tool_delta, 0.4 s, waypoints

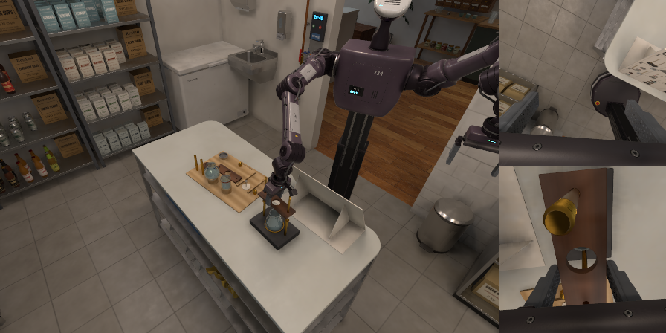R 104 892 834, -9 99 12, -77 0 -64, 57. L 684 553 656, 0 100 0, -88 0 48, 110. Base. Camera 1087, 0 65 76, 100 0 0

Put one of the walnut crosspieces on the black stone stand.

R507501539499501500489 L500500500 B500500500
